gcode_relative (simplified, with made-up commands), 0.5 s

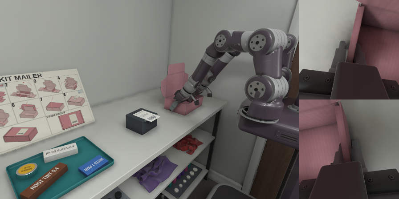R 523 -159 24, 51 1 -86, 2 -100 0, 14. L 515 79 26, 51 12 -85, 8 -99 -9, 18. Base. Camera -14 902 423, 62 -70 -34, -74 -67 4

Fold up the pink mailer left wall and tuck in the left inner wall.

T1 G91 G1 X0.0 Y0.0 Z0.0 A0.0 B0.0 C0.0 S11.7
T2 G91 G1 X-0.3 Y-0.3 Z-2.9 A0.0 B0.0 C0.0 S15.3
